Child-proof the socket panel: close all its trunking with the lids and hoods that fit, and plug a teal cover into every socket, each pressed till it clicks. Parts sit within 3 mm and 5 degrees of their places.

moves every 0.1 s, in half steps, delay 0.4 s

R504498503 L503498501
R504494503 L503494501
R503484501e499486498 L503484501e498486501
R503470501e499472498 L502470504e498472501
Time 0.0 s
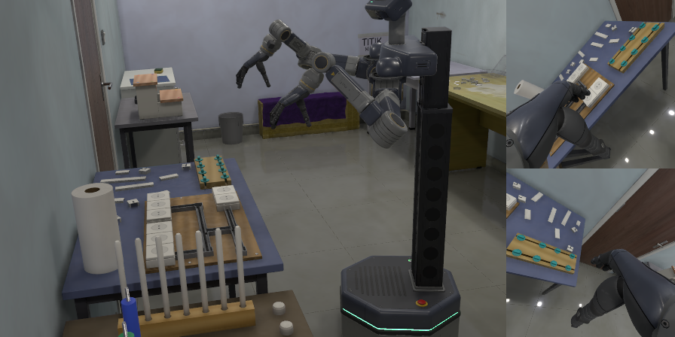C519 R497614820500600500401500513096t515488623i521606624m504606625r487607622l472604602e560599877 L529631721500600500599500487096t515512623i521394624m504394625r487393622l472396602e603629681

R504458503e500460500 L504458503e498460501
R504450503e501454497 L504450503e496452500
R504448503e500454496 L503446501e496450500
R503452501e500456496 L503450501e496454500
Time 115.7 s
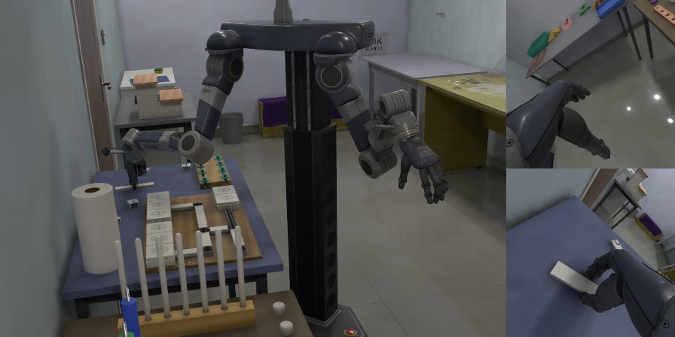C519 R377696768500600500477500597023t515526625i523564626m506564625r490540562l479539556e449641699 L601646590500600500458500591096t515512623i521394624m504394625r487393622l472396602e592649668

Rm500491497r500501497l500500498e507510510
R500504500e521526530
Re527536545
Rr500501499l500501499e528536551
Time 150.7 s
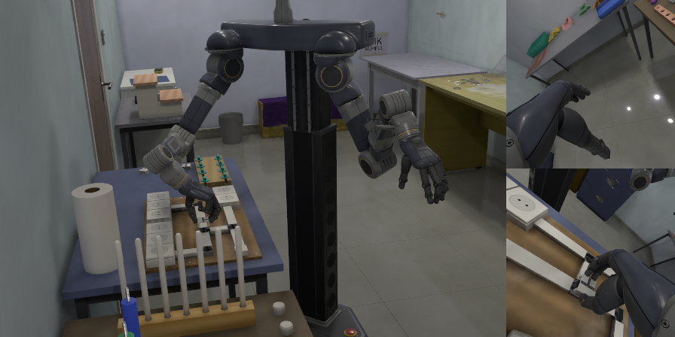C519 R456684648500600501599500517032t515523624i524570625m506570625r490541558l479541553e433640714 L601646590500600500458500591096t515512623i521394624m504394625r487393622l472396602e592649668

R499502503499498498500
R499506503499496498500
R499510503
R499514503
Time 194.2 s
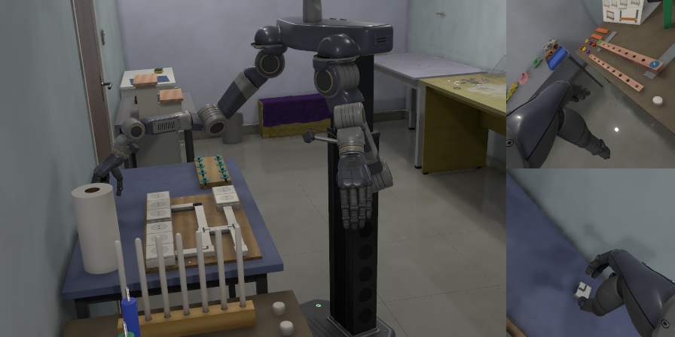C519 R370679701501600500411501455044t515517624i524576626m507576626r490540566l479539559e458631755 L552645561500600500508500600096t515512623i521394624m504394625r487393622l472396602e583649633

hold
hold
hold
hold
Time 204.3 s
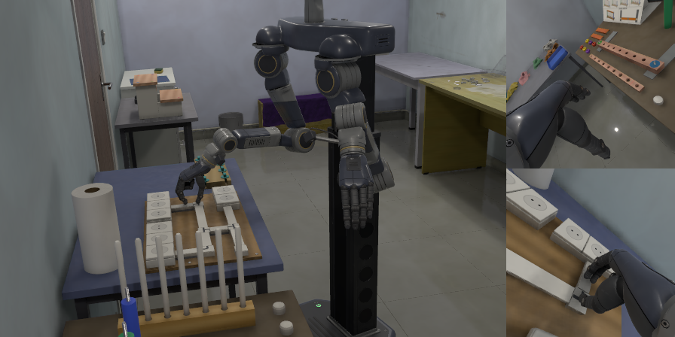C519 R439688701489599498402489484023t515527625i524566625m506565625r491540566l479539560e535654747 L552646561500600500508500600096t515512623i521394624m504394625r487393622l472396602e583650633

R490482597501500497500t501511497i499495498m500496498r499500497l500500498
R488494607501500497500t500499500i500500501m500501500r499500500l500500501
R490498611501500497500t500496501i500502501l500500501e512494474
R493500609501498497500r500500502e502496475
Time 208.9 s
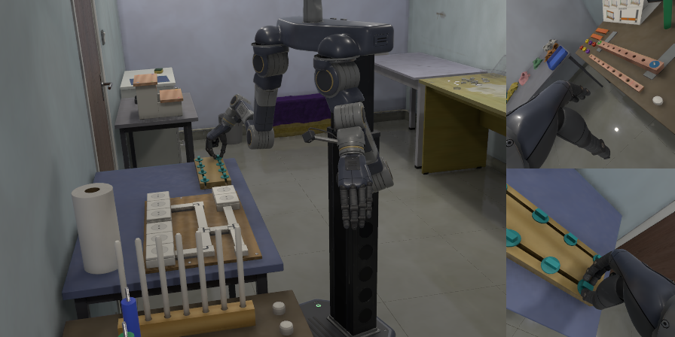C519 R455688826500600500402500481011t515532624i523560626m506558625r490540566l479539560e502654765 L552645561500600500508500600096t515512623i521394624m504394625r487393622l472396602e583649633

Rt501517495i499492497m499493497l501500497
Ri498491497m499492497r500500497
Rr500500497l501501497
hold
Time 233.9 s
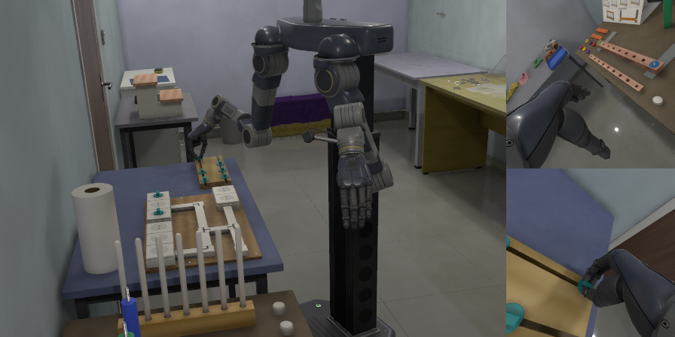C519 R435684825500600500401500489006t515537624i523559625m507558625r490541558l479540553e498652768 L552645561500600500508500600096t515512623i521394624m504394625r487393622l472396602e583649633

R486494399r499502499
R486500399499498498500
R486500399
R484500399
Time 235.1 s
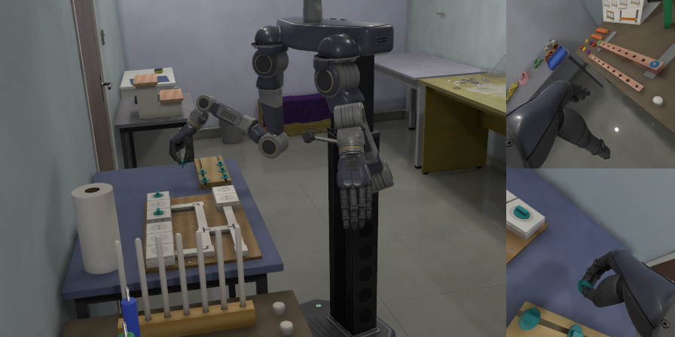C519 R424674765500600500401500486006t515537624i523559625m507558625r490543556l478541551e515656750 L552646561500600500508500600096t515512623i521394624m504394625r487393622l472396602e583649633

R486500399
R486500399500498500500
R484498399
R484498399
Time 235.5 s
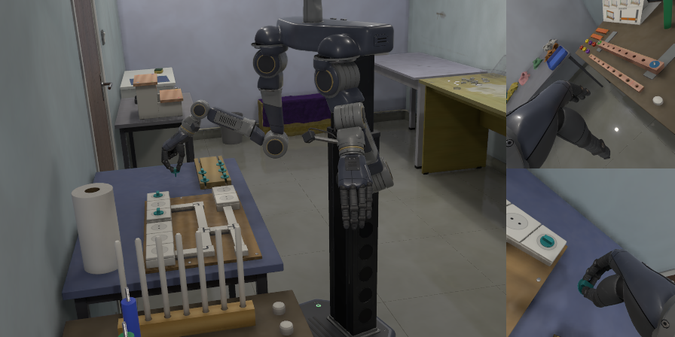C519 R420674742500600500401500485006t515537624i523559625m507558625r490543556l478541551e514656751 L552646561500600500508500600096t515512623i521394624m504394625r487393622l472396602e583649633

R485500401498498501500e442492503
R486502403
R485508412
R490514432
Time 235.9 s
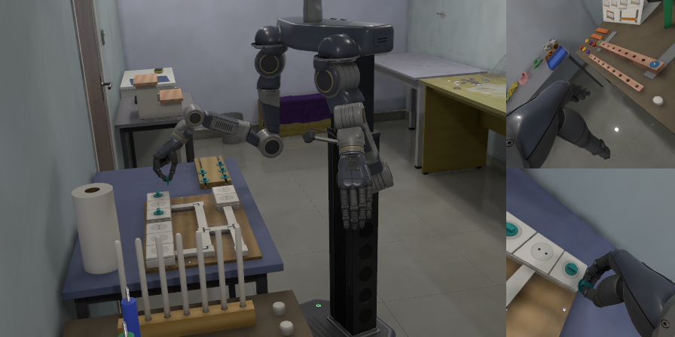C519 R416674720500600500401500484006t515537624i523559625m507558625r490543556l478541551e505656752 L552646561500600500508500600096t515512623i521394624m504394625r487393622l472396602e583649633

R497522464
R499520487
R502510499
hold
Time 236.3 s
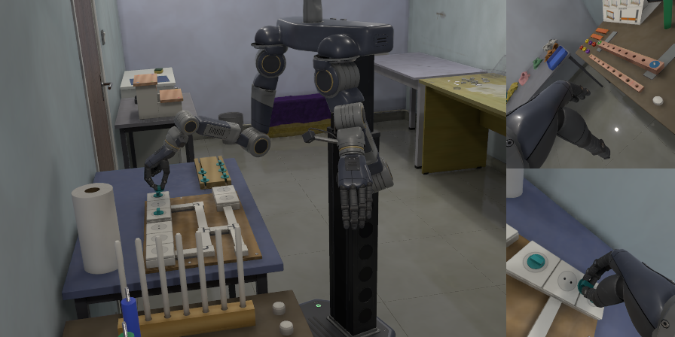C519 R413675699500600500401500483006t515537624i523559625m507558625r490543556l478541551e494654750 L552646560500600500508500600096t515512623i521394624m504394625r487393622l472396602e583649633

hold
hold
hold
hold
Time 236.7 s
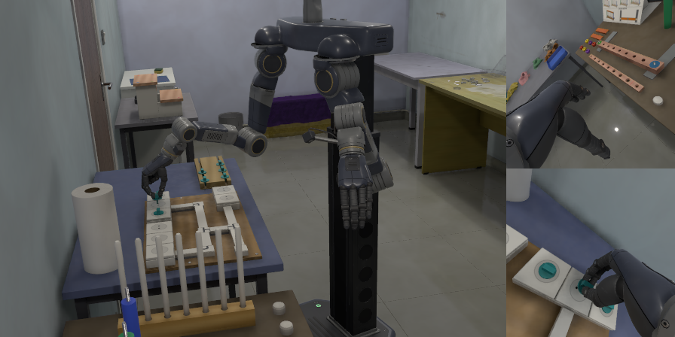C519 R412679696500600499401500483006t515537624i523559625m507558625r490543556l478541551e494654750 L552646560500600500508500600096t515512623i521394624m504394625r487393622l472396602e583649633

R499498503
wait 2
R502500504
hold
R501500502500498500500
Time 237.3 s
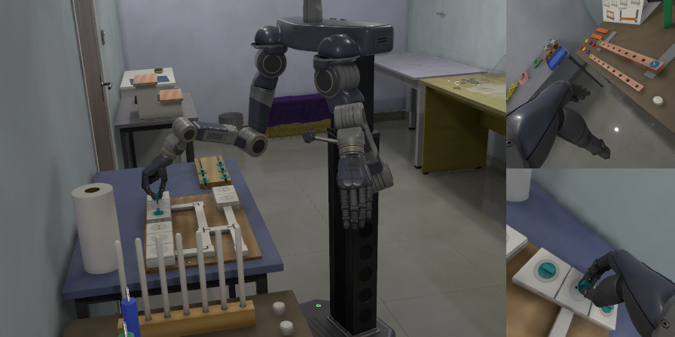C519 R412678696500600499401500483006t515537624i523559625m507558625r490543556l478541551e494654750 L552646560500600500508500600096t515512623i521394624m504394625r487393622l472396602e583649633

R503504501503494501500
R505508502503490501500
R505510502
R504510503
R502512504
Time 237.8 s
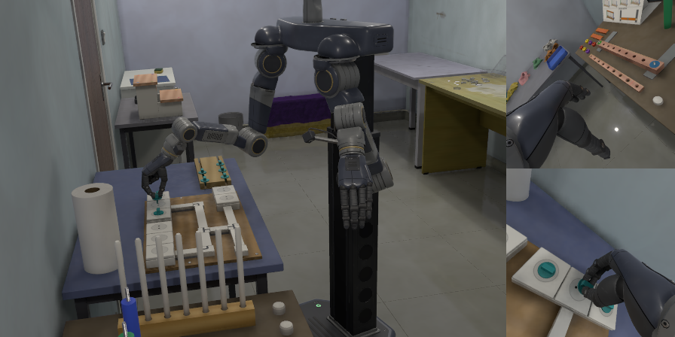C519 R412679696500600500402500482006t515537624i523559625m507558625r490543556l478541551e494654750 L552646560500600500508500600096t515512623i521394624m504394625r487393622l472396602e583649633

R501510502
R501508502
hold
hold
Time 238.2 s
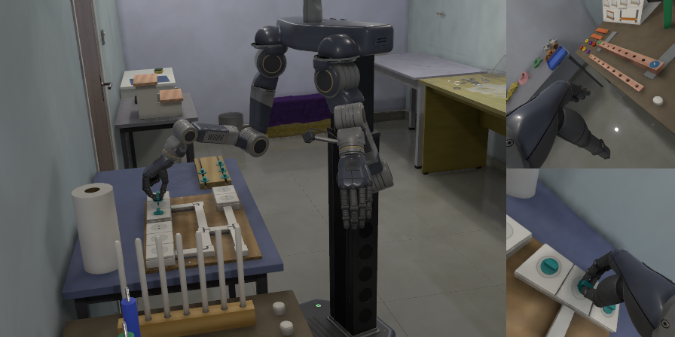C519 R413681696499600501402500478006t515537624i523559625m507558625r490543556l478541551e495654751 L552646560500600500508500600096t515512623i521394624m504394625r487393622l472396602e583649633

R501514502
R502522504
R502524504
R502530504
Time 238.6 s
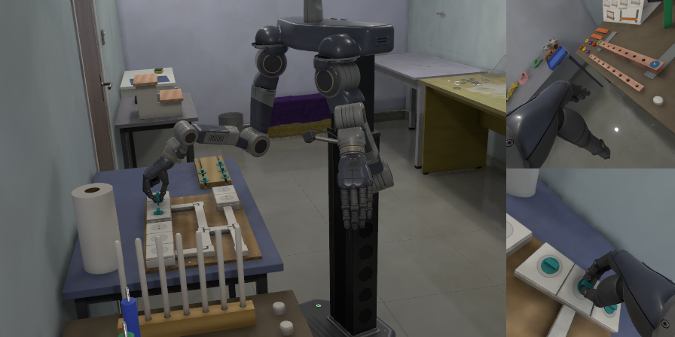C519 R413682696499600501402499478006t515537624i523558625m507557625r490543556l478541551e495654751 L552646560500600500508500600096t515512623i521394624m504394625r487393622l472396602e583649633

R502540504501500497500
R502546504
R502544504
R502546504
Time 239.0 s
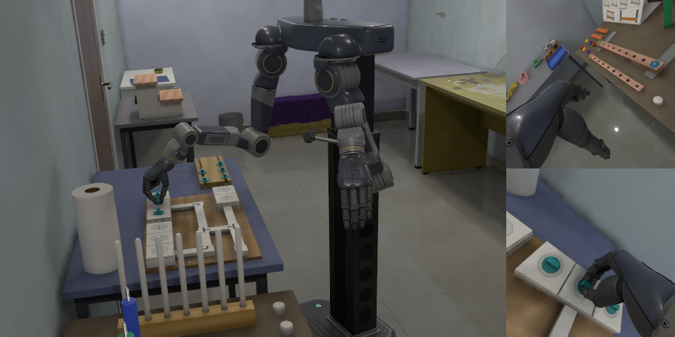C519 R413683696498600500402499478006t515537624i523558625m507557624r490543556l478541551e496654751 L552646560500600500508500600096t515512623i521394624m504394625r487393622l472396602e583649633

hold
R502544504
R502530504
R502516504
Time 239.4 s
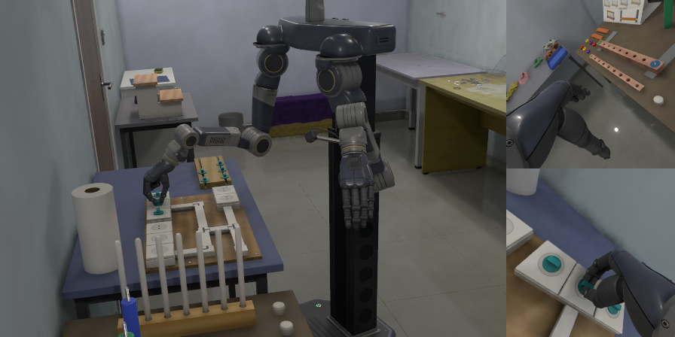C519 R413684696498600500402498478006t515537624i523558625m507557625r490543556l478541551e496654751 L553645561500600500508500600096t515512623i521394624m504394625r487393622l472396602e583649633

R502504504
R502494504
R504492503
hold
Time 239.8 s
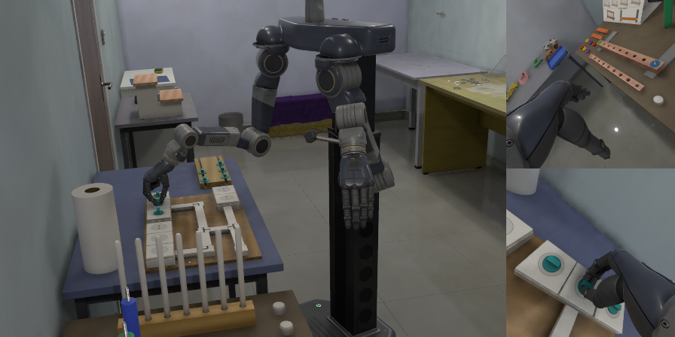C519 R413684696500600500402500478006t515537624i523558625m507557625r490543556l478541551e496654751 L552646561500600500508500600096t515512623i521394624m504394625r487393622l472396602e583650633

hold
hold
R501496502t501513496i499494498m499493497
R501498502t500504499i500498499m500498499
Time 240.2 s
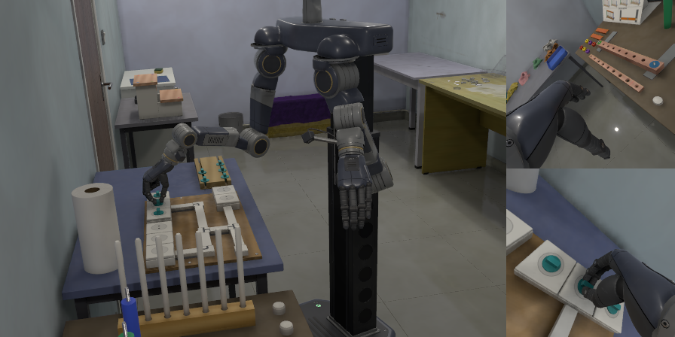C519 R413684696500600501402500478006t515537624i523559625m507558625r490543556l478541551e496654751 L552646560500600500508500600096t515512623i521394624m504394625r487393622l472396602e583649633

Rt500499500i500501500m500501500
Rt500498500i500502500m500502500
R501496502t500497500i500503500m500503500
R501492502t500497500i500503500m500503500
R501478502t500497500m500503500r500499501l500500501
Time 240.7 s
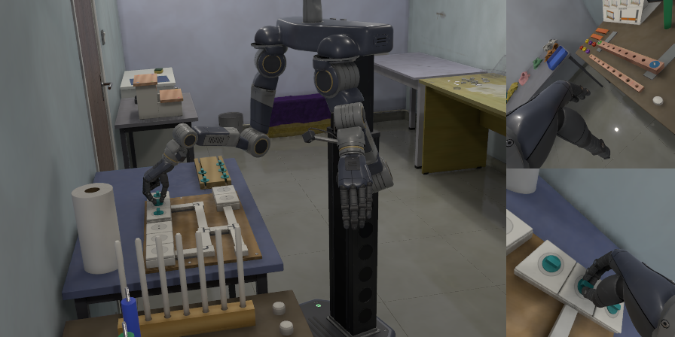C519 R413684696500600501402500478008t515536624i524559625m507558625r490543556l478541551e496654751 L552645560500600500508500600096t515512623i521394624m504394625r487393622l472396602e583649633

R502464508t500497500i500501500r500498504l500499503
R499464540
R495474575m499501500r500499506l501498506
R494486596l501500504
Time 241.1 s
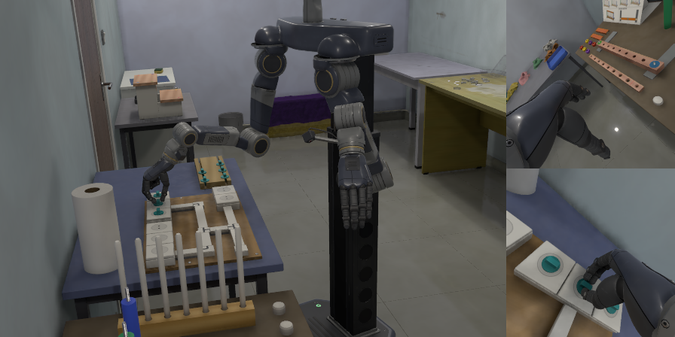C519 R413682696500600501402500478015t515533624i524563625m507562625r490543556l478541551e495654750 L552646560500600500508500600096t515512623i521394624m504394625r487393622l472396602e583649633

R491494604
R491498604r500500502l500500502
R491500604r500500502
R491500604500502500500r500500502
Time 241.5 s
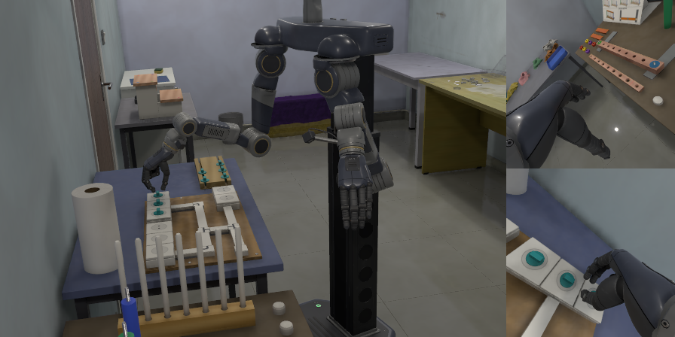C519 R412676709500600501402500478018t515531624i524563625m506564625r490541562l478539557e499655752 L552646560500600500508500600096t515512623i521394624m504394625r487393622l472396602e583649633

R493500603r500500502l501500501
R493500603
R492500605r500499501
R492500605
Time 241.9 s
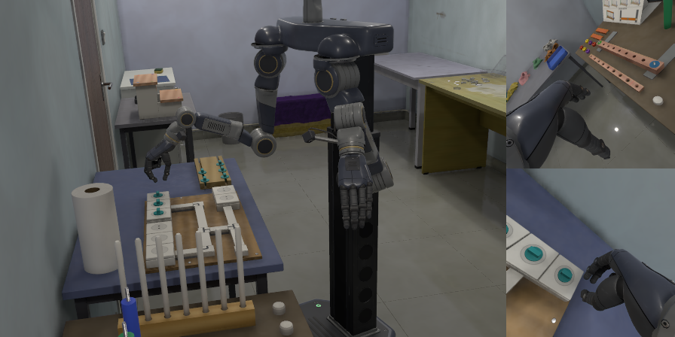C519 R410675729500600500402500478018t515531624i524563625m506564625r490541564l478540558e504656753 L552646561500600500508500600096t515512623i521394624m504394625r487393622l472396602e583649633

R493500603
R493500603e479494525
R491498604
R491498604500502500500
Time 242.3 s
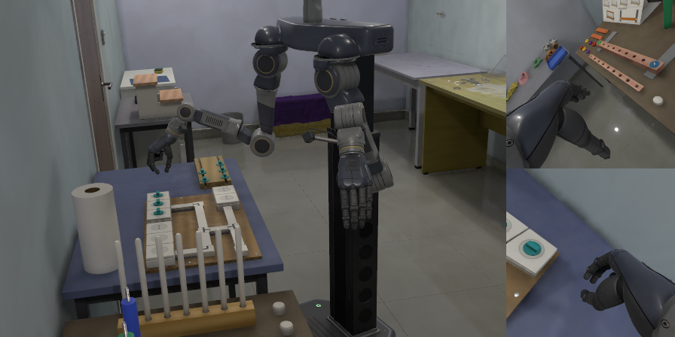C519 R409676752500600500402500479018t515531624i524563625m506564625r490540566l479540559e504656755 L552646561500600500508500600096t515512623i521394624m504394625r487393622l472396602e583649633

R493500603
R493500603
R492498601
R492498601
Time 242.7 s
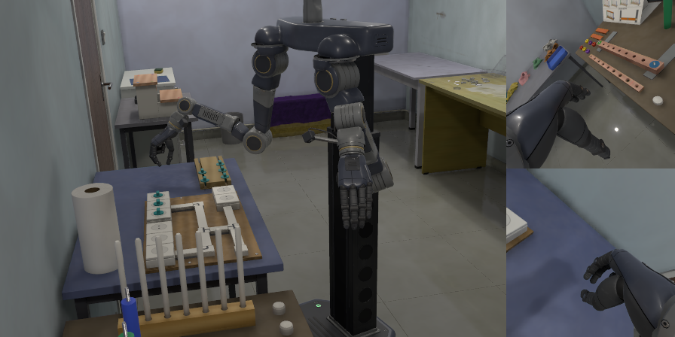C519 R407676774500600500402500479018t515531624i524563625m506564625r490540566l479540559e499654760 L552645561500600500508500600096t515512623i521394624m504394625r487393622l472396602e583649633

R493498603
R493498603
R495500602
R494500596501502502500
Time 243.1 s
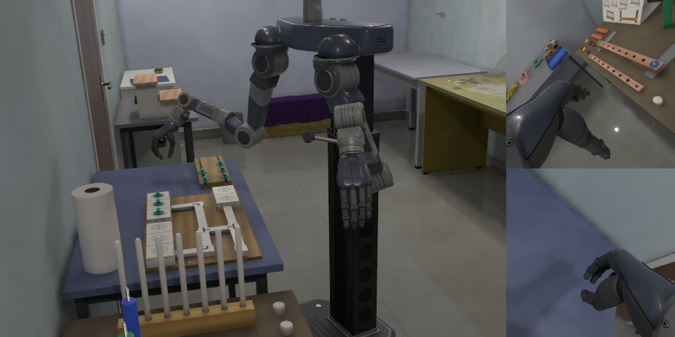C519 R405676797500600500402500480018t515531624i524563625m506564625r490540566l479540559e492651767 L552645561500600500508500600096t515512623i521394624m504394625r487393622l472396602e583649633

R493502585
R498508556
R500514529
R502510508
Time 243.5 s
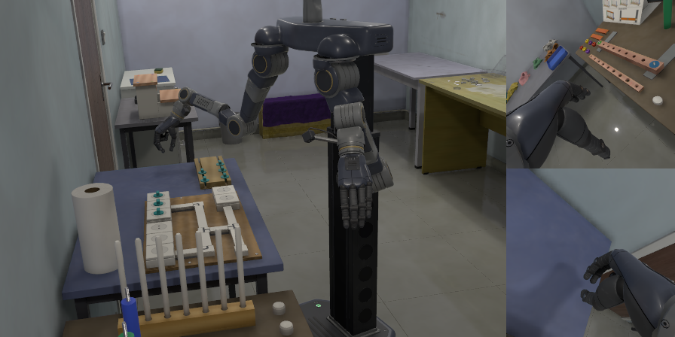C519 R403676819500600500402500480018t515531624i524563625m506564625r490540566l479540559e485644778 L552645561500600500508500600096t515512623i521394624m504394625r487393622l472396602e583649633

R501500502
hold
hold
hold
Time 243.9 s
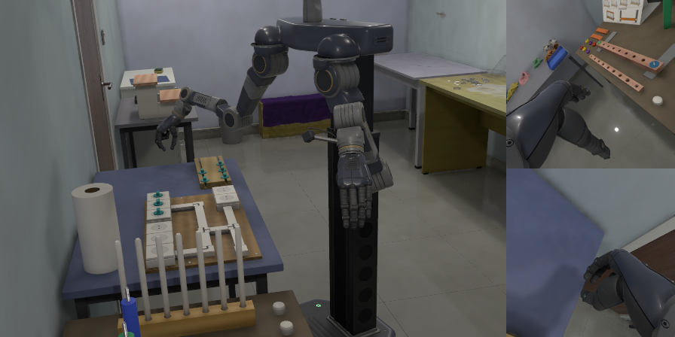C519 R403678830500600500402500480018t515531624i524563625m506564625r490540566l479540559e481639785 L552645561500600500508500600096t515512623i521394624m504394625r487393622l472396602e583649633

hold
hold
R504498498
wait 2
R502500499
hold
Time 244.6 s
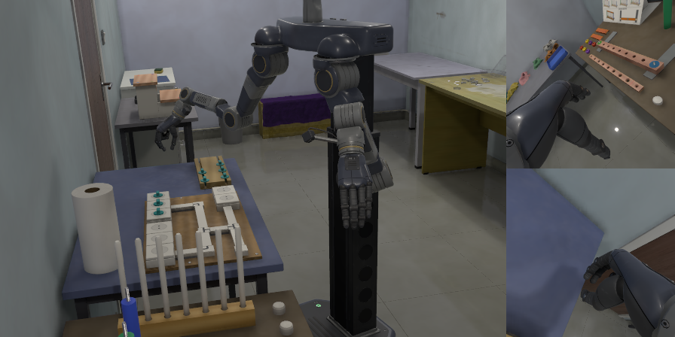C519 R403678830500600500402500480018t515531624i524563625m506564625r490540566l479540559e481639785 L552645561500600500508500600096t515512623i521394624m504394625r487393622l472396602e583649633

B499503500
B497512500
B494524499
B491537499
B488547499
B486555499
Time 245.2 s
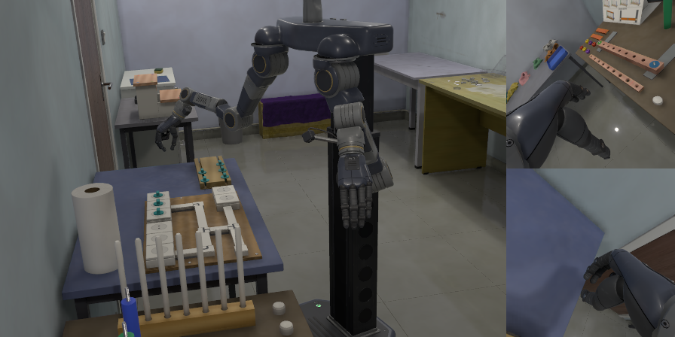C519 R403679829500600500402500480018t515531624i524563625m506564625r490540566l479540559e483639784 L552645560500600499508501600096t515512623i521394624m504394625r487393622l472396602e584649632

B485559499
B485560499
R499500503 B486558498
B487553498
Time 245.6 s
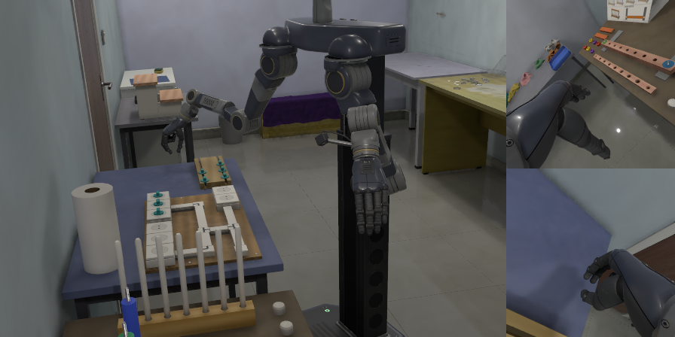C519 R415678816500600500402500481018t515531624i524563625m506564625r490540566l479540559e496639768 L563645546500600499508501600096t515512623i521394624m504394625r487393622l472396602e597649616

B489546499
B491537499
B493526499
B496513500
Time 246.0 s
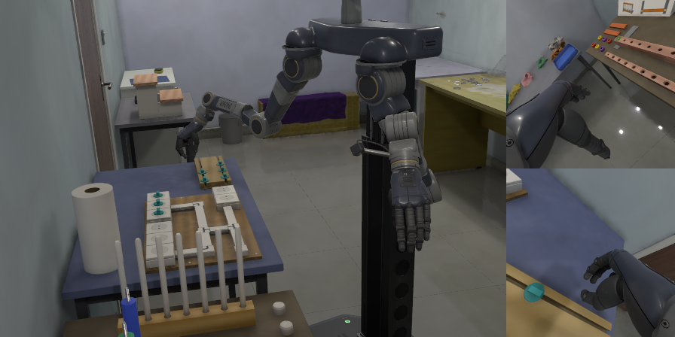C519 R431678798500600500402500481018t515531624i524563625m506564625r490540566l479540559e509639753 L578646528500600500508500600096t515512623i521394624m504394625r487393622l472396602e609649600

hold
hold
hold
hold
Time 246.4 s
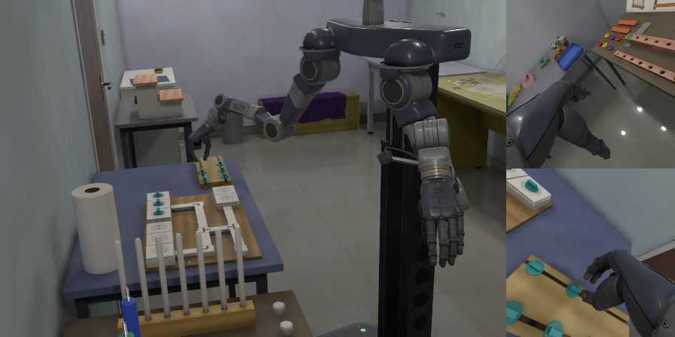C519 R443677783499600501402500481018t515531624i524563625m506564625r490540566l479540559e521639739 L589646513500600500509500600096t515512623i521394624m504394625r487393622l472396602e621649586

hold
hold
hold
hold
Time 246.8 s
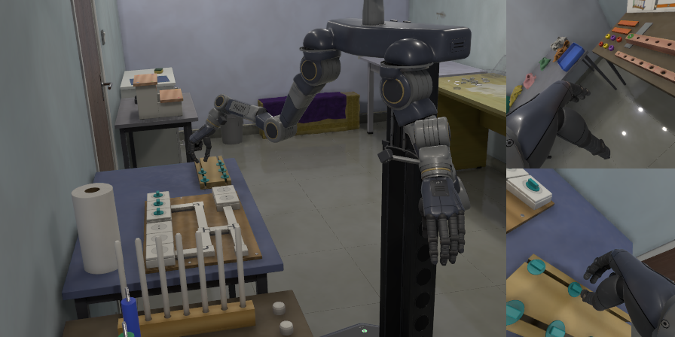C519 R442679785500600500402500481018t515531624i524563625m506564625r490540566l479540559e520639739 L588645514500600499509501600096t515512623i521394624m504394625r487393622l472396602e620649586

R501502502
R502514499500502500500
R504530498500504500500
R503538496
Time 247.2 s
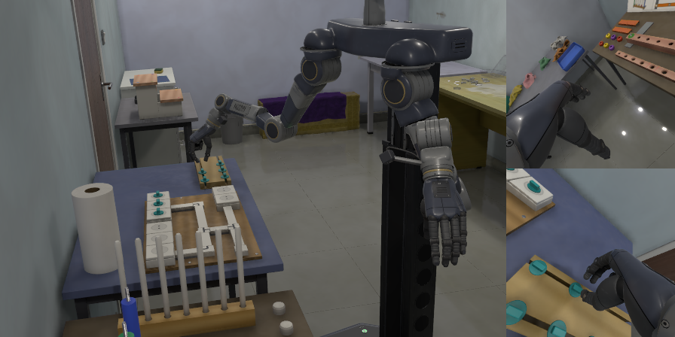C519 R442678784500600500402500481018t515531624i524563625m506564625r490540566l479540559e521639739 L589645514500600500509500600096t515512623i521394624m504394625r487393622l472396602e621649586

R502538499500502500500
R502530499
R502518499
hold
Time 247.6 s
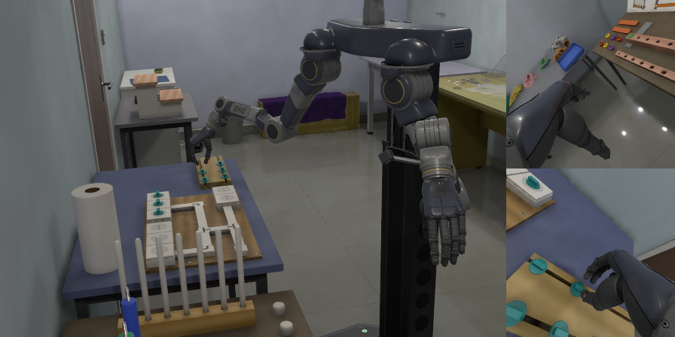C519 R442683784500600500401500483018t515531624i524563625m506564625r490540566l479540559e521640738 L589645514500600500509500600096t515512623i521394624m504394625r487393622l472396602e621649586

R503500501
hold
hold
Rt500505500i500496500m500495500
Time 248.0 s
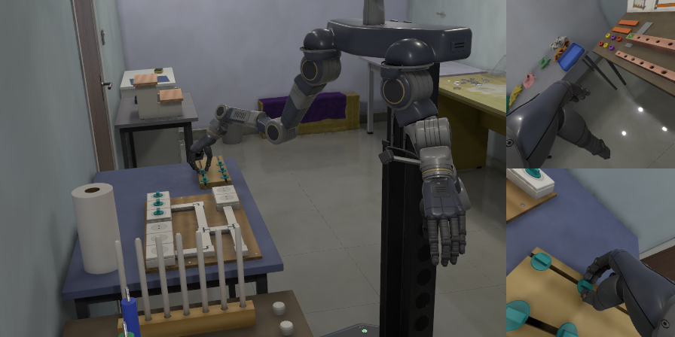C519 R442688784500600500401500484018t515531624i524563625m506564625r490540566l479540559e521640737 L589645514500600500509500600096t515512623i521394624m504394625r487393622l472396602e621649586

hold
R502500499t500505500i500496500
Rt500500499i500501500m500495500
Rm500495500
Rt500504499i500498500m500499500
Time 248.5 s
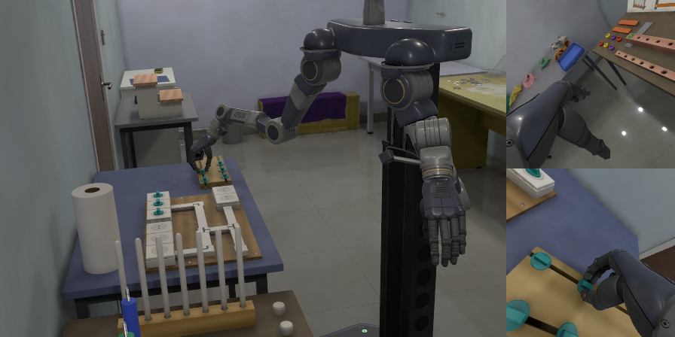C519 R442688784500600500401500484013t515533625i524561625m506560625r490540566l479540559e521640737 L589645514500600500509500600096t515512623i521394624m504394625r487393622l472396602e621649586

Rt501510498i499495499m500499498r500500498l500500499
Rt501511498m500499498r500500497l500500498
Rt501510497i499496498m500496497l500500497
Rt500509497i499496498m500494497r500500497
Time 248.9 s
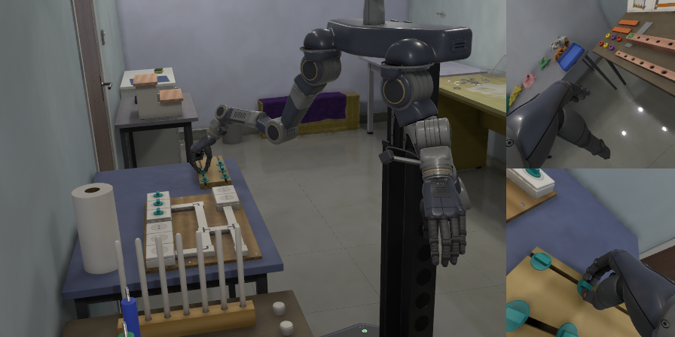C519 R442688784500600500401500484012t515533624i524562625m506557625r490540566l479540559e521640737 L589645514500600500509500600096t515512623i521394624m504394625r487393622l472396602e621649586

Rt500510497i499495498m499493497r500500497l501501498
Rt500511497i499494499l501501498
Rt500512496r500500497l500501498
R503490501t501513495i499494498m500493497r500501497l500500498
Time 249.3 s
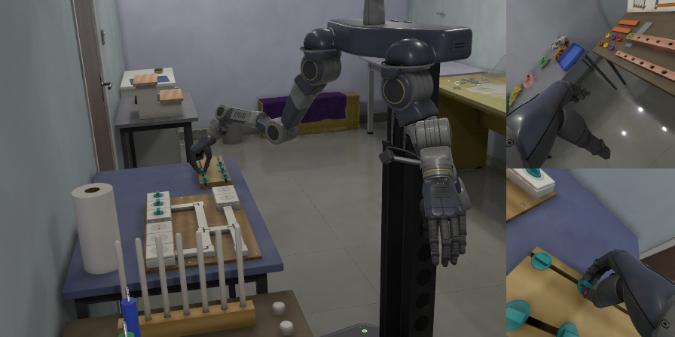C519 R442688784500600500401500484007t516536624i523559625m506558625r490540563l479540557e521640737 L589645514500600500509500600096t515512623i521394624m504394625r487393622l472396602e621649586

R503470501t501515495i499493498m500492497l500500498
R499448487
R495432465r500501498l500501498
R492442435
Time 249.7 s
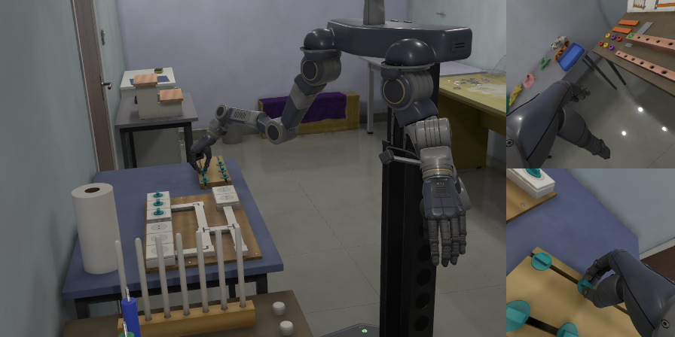C519 R442688784500600500401500484007t515537624i523559625m506558625r490540559l478541554e521640737 L589645514500600500509500600096t515512623i521394624m504394625r487393622l472396602e621649586

R489466410
R488484398i499493497m500491496r500501499
R486494394
R486498394
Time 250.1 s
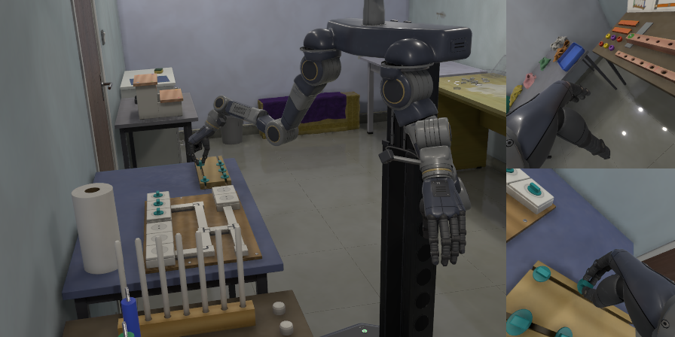C519 R441676776500600501401500484006t515537624i523559625m506558625r490541557l478541552e522642734 L589645514500600499509501600096t515512623i521394624m504394625r487393622l472396602e621649586

R487500396
R487500396
R486500394
R484500395
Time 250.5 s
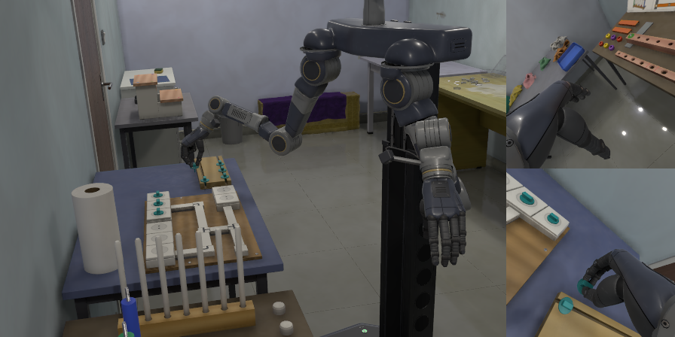C519 R437674753500600501401500484006t515537624i523558625m507557625r490542556l478542551e525648724 L589645514500600500509500600096t515512623i521394624m504394625r487393622l472396602e621649586

R485498397
R487498396
R487500396
R485500397
